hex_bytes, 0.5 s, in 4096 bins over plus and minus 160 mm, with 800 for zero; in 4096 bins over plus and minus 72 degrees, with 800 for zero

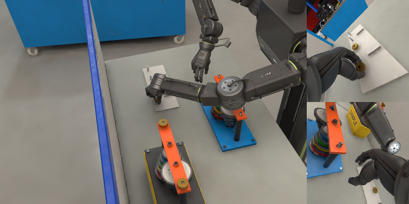R 140 912 1083, 0 100 0, -54 0 -84, 48, tips 13 9 105, 20 69 105, 5 70 105, -8 34 56, -18 33 50. L -62 1025 1070, 0 100 0, 30 0 -95, 25, tips 13 -21 105, 20 -59 105, 5 -58 105, -8 -34 55, -18 -33 50. Base. Camera 1047, -6 70 72, 100 8 0

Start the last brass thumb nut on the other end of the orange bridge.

80080080080080080065E8008008008008008008008008008008008008008008008668937077FE8027F1E728017847D67F58617EA80084D7E78018007DB8067FC7E0800800800
